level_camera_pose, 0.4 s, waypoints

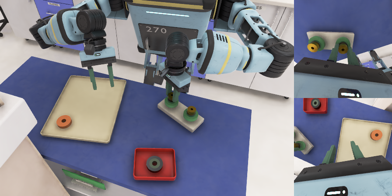R -155 558 568, 11 88 -46, -97 0 -23, 48. L 87 620 574, 0 100 -1, -56 1 83, 27. Base. Camera 697, -1 74 67, 100 1 0
R461640392511588454403500477048 L522655393500600499444501583027 B500500500

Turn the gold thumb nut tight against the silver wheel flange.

R461640392511588454403500475048 L521656394500600499528501596022 B500499500
